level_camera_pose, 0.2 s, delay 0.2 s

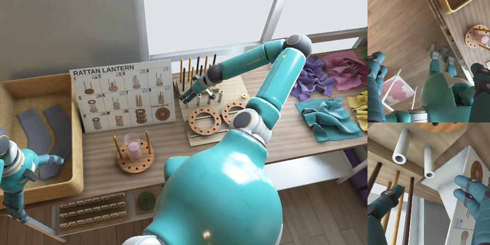R 63 1038 793, -39 88 27, -58 -1 -81, 78, tips 0 -48 145, 12 47 147, -12 47 147. L -317 666 219, 0 100 1, 39 -1 92, 126, tips 0 75 145, 12 -74 147, -12 -74 147. Base. Camera 1162, 3 85 52, 100 -4 0
R516760448461588527442499419078t500500500i500500500m500500500 L421666305500600501539499592126t500500500i500500500m500500500 B500500500

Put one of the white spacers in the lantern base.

R516760448461588528442500419078
